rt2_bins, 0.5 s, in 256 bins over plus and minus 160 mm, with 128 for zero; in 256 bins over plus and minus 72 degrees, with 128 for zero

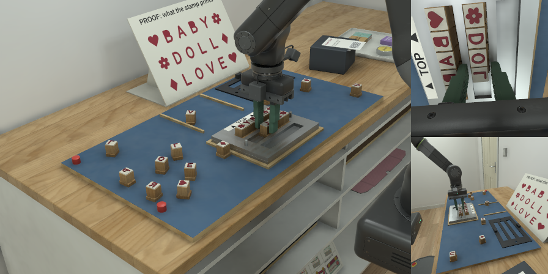R 459 -19 51, 0 0 -100, -100 5 0, 29. Camera -111 864 604, 57 -67 -48, -77 -63 -4

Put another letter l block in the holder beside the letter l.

0 140 141 166 128 128 142 191
